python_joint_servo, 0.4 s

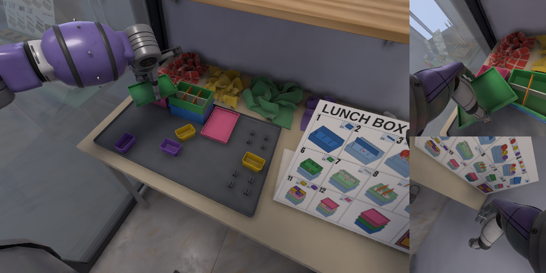R joints -12 147 23 132 114 -79 71, 261 -272 281, -79 -26 -55, 60 -48 -64, 46, tips 15 16 124, 21 78 125, 4 78 125, -12 79 122. L joints 83 63 -74 97 39 -82 93, 530 398 139, 0 -1 -100, -58 -81 0, 66, tips 15 8 124, 15 -101 125, 6 -45 63, -10 -43 56. Torso joints 468. Base. Head 24 54. Camera 136 30 566, 54 24 -81, 41 -91 0
right.servo_j([-0.216, 2.559, 0.397, 2.302, 1.989, -1.370, 1.237])
right.gripper.move(0.046)
right.move_thumb(0.015, 0.016, 0.124)
right.move_index(0.021, 0.078, 0.125)
right.move_middle(0.004, 0.078, 0.125)
right.move_ring(-0.012, 0.079, 0.122)
left.servo_j([1.450, 1.092, -1.296, 1.693, 0.680, -1.432, 1.627])
left.gripper.move(0.066)
left.move_thumb(0.015, 0.008, 0.124)
left.move_index(0.015, -0.101, 0.125)
left.move_middle(0.006, -0.045, 0.063)
left.move_ring(-0.010, -0.043, 0.056)
torso.move(0.468)
base.move(0.000, 0.000, 0.000)
head.move(0.419, 0.943)

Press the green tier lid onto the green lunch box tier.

right.move_thumb(0.015, 0.017, 0.124)
left.servo_j([1.471, 1.088, -1.286, 1.718, 0.708, -1.294, 1.387])
left.gripper.move(0.050)
left.move_thumb(0.016, -0.026, 0.126)
left.move_index(0.016, -0.069, 0.128)
head.move(0.419, 0.942)
